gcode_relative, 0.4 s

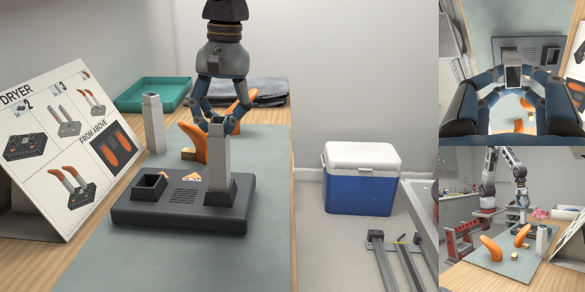R 702 -129 209, 8 5 -100, 100 -3 8, 22, tips 19 -17 145, 18 21 146, -18 6 141, -18 -5 141. Base. Camera 593 532 473, 15 -89 -42, -99 -15 -4

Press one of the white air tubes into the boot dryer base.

G91 G1 X-0.2 Y-0.1 Z0.3 A0.0 B0.0 C0.0 S23.6
M100 (thumb) 0.0 -20.9 8.7
M100 (index) 0.0 32.7 15.1
M100 (middle) 0.0 15.1 7.2
M100 (ring) 0.0 -15.2 7.4
